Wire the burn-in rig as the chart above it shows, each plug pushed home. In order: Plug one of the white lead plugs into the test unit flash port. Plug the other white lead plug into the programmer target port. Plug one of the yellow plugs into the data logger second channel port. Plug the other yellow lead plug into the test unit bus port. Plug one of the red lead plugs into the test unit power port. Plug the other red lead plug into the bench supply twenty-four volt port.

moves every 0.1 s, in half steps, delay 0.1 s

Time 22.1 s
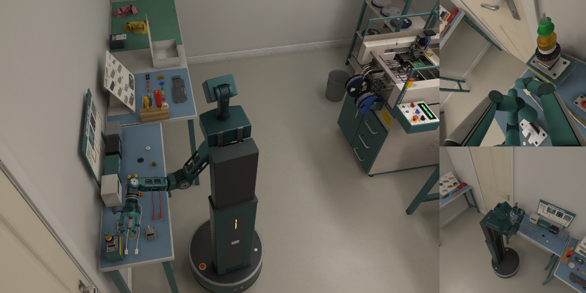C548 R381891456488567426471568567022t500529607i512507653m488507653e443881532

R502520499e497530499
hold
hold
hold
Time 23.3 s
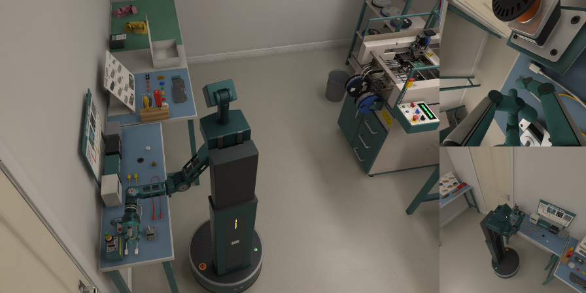C548 R381912457504574432494568573022t500529607i512507653m488507653e440883531

R501538502
R500522500
R500508500
hold
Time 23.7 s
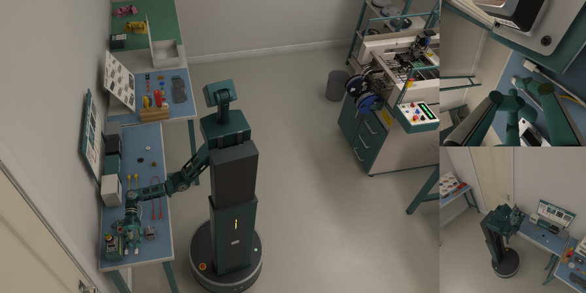C548 R381917457505574433495567574022t500529607i512507653m488507653e439882530

hold
hold
R507512488501502502500
R512524478
R511526481
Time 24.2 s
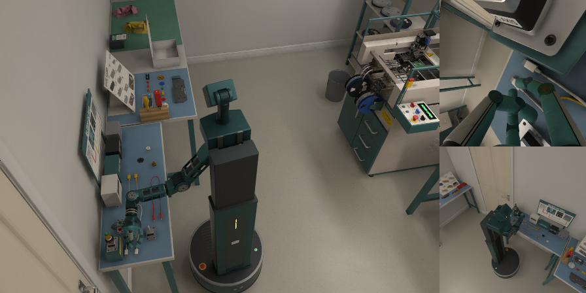C548 R382920454504574433495567574022t500529607i512507653m488507653e441883529

R506520491
R508514494500494500500
R516508492500488500500
R526504488501484502500m499501500
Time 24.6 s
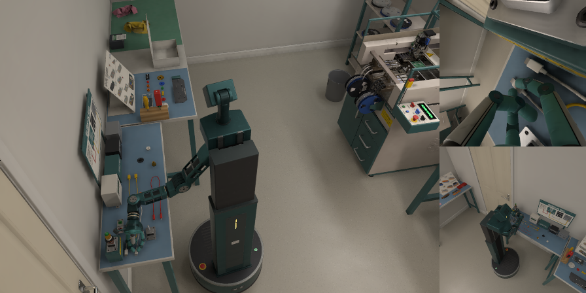C548 R384922453506574433492567574021t500529607i512507653m489506653e440882528

R531504485501482502500m498501500
R532502483502482499500m496502500
R532500483502482499500i498499499m495503501
R529498486500482500500i497498498m494504502
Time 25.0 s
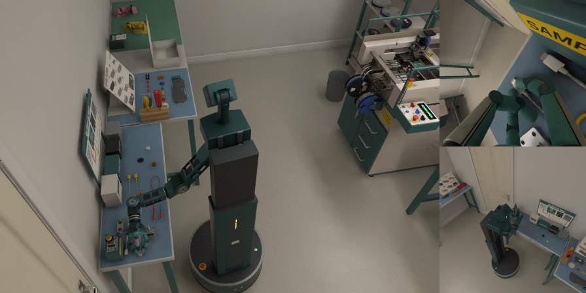C548 R391923449515575435483566573023t500529607i512507653m487508652e439880526

R521492488499484498500i499499499m499500501
R506482498m502499500
R493474507i501501501
R492480510
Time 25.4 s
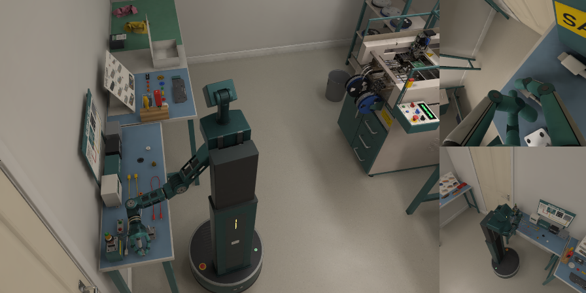C548 R393920449520574436478567571022t500529607i511506652m486508653e438879525

Rm502499500
hold
hold
R504504492509500503500t500490511i499500491m501499491
